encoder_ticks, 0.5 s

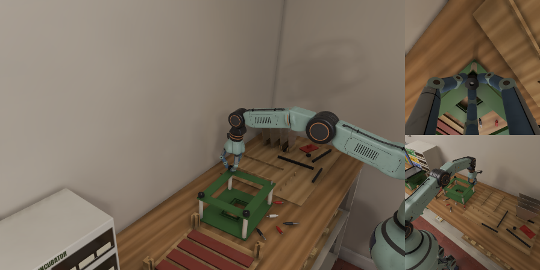R joints -3 65 35 0 70 164, 719 32 952, 9 0 -100, -94 -33 -9, 22, tips 0 -19 146, 16 10 146, -17 9 146. Torso joints 311. Base. Camera 65 1156 1739, 53 -73 -44, -80 -60 2
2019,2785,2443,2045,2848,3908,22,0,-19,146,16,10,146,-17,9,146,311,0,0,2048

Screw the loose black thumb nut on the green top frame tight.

2020,2788,2436,2048,2853,3937,27,0,-22,146,19,11,146,-20,10,146,311,0,0,2048
